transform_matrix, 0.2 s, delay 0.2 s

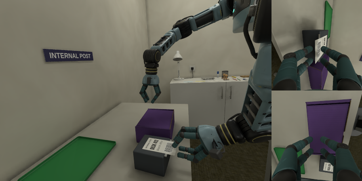R 489 12 184, 11 0 -99, -99 -3 -11, 18, tips 19 -17 131, 19 17 131, -19 17 131, -19 -17 131. L 327 238 85, 89 -4 -45, 45 -2 89, 20, tips 19 18 131, 19 -18 131, -19 -18 131, -19 18 131. Base. Camera 286 673 382, 38 -90 -20, -92 -37 -9
right matrix: 0.030 -0.994 0.109 0.489 -1.000 -0.030 0.004 0.012 -0.001 -0.109 -0.994 0.184; gripper: 0.018; thumb: 0.019 -0.017 0.131; index: 0.019 0.017 0.131; middle: -0.019 0.017 0.131; ring: -0.019 -0.017 0.131
left matrix: 0.041 0.451 0.892 0.327 0.999 -0.019 -0.036 0.238 0.001 0.892 -0.451 0.085; gripper: 0.020; thumb: 0.019 0.018 0.131; index: 0.019 -0.018 0.131; middle: -0.019 -0.018 0.131; ring: -0.019 0.018 0.131
base: 0.000 0.000 0.000

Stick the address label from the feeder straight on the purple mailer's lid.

right matrix: 0.030 -0.986 0.167 0.509 -1.000 -0.030 0.003 0.011 0.002 -0.167 -0.986 0.198; gripper: 0.007; thumb: 0.019 -0.014 0.131; index: 0.019 0.014 0.131; middle: -0.019 0.014 0.131; ring: -0.019 -0.014 0.131
left matrix: 0.041 0.459 0.888 0.339 0.999 -0.017 -0.037 0.238 -0.002 0.888 -0.459 0.079
